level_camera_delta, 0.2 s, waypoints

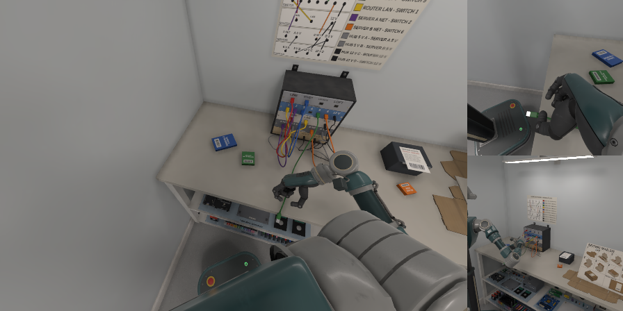R 178 564 193, -22 84 -50, -90 2 43, 14, tips 17 26 106, 18 67 108, 6 43 74, -10 40 66, -21 39 59. Base. Camera 632, 0 82 58, 100 0 0

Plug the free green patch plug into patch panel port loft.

R500534500500499500499t500500500i500500500m500501500r500500500l500500500 B500500501
